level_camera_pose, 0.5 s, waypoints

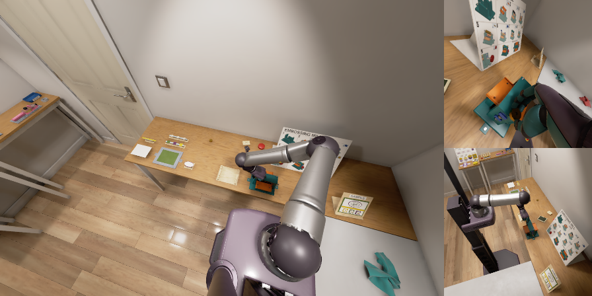R 219 888 382, 0 100 0, 99 0 -11, 16, tips 5 31 123, 24 61 124, 5 63 125, -10 43 56, -22 42 51. Base. Camera 1822, 0 83 55, 100 0 0
R555722345500600500599500489016t500500500i500500500m500500500r500500500l500500500 B500500500

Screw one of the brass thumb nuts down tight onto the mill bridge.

R555722346500600500596500471002t520534485i496484494m500484492r500499500
